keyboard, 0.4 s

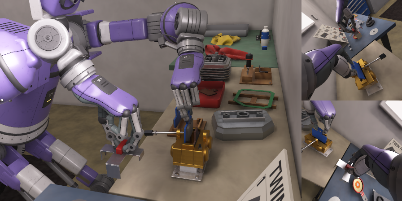R -74 282 498, 0 100 0, 95 0 -32, 7, tips 15 36 124, 23 58 125, 6 58 125, -10 43 56. L 67 296 646, 12 99 -5, 32 1 95, 9, tips 15 -30 124, 15 -64 125, 7 -46 62, -10 -43 56. Base. Camera 431, -3 37 93, 100 7 0

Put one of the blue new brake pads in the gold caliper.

R> x7 L> f10 x9
